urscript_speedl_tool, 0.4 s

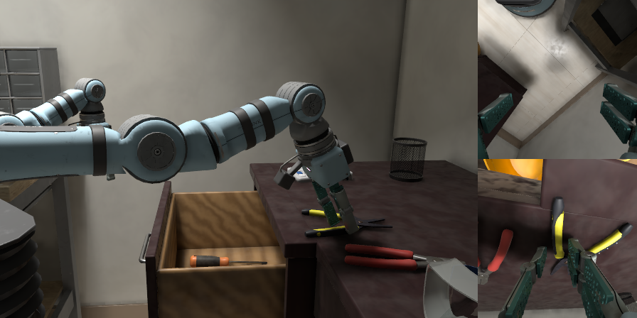R 187 286 690, 40 90 18, -27 -7 96, 32. L -386 336 1101, 0 100 0, -77 0 64, 120. Camera 554, 0 25 97, 100 -1 0

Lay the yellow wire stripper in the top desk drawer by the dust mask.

speedl(in_tool([0.005, -0.001, 0.010, 0.00, 0.00, 0.00]), a=5) # right
rq_move(186) # right
speedl(in_tool([0.000, 0.000, 0.000, 0.00, 0.00, 0.00]), a=5) # left
rq_move(0) # left
